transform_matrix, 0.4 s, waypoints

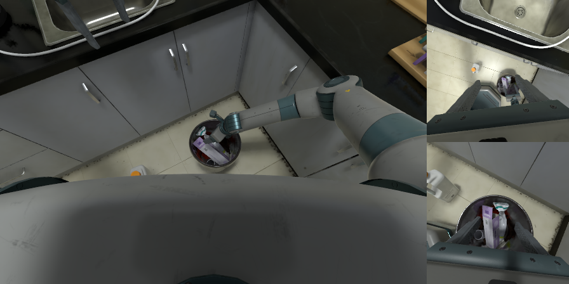R 498 7 338, 22 35 -91, 79 -62 -5, 99. L 559 272 874, 4 3 -100, 83 -56 2, 100. Base. Head 0 69. Camera 110 1 1231, 36 0 -93, 1 -100 0
right matrix: 0.578 0.787 0.217 0.498 0.705 -0.615 0.353 0.007 0.412 -0.052 -0.910 0.338; gripper: 0.099
left matrix: 0.554 0.831 0.040 0.559 0.831 -0.555 0.031 0.272 0.048 0.016 -0.999 0.874; gripper: 0.100
base: 0.000 0.000 0.000
head: 0.006 1.200

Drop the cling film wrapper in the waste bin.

right matrix: 0.677 0.735 0.042 0.545 0.680 -0.646 0.346 0.038 0.282 -0.206 -0.937 0.366
left matrix: 0.554 0.831 0.040 0.559 0.831 -0.555 0.030 0.273 0.047 0.016 -0.999 0.874
